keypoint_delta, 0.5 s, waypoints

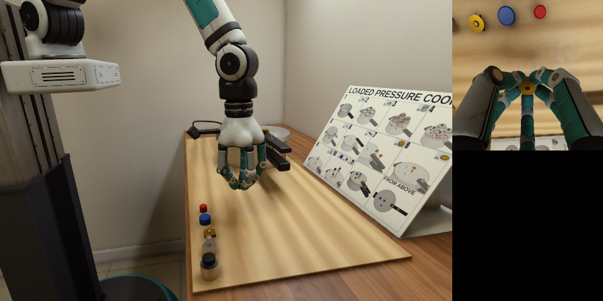R 23 239 534, 0 100 0, 77 0 63, 20, tips 0 -18 147, 17 -5 147, 11 14 146, -11 14 147, -17 -5 146. Base. Camera 328, -1 30 96, 100 4 0

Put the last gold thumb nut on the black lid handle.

R541446577530501501470501500t500509496i487504493m493490494r508490493l512504493
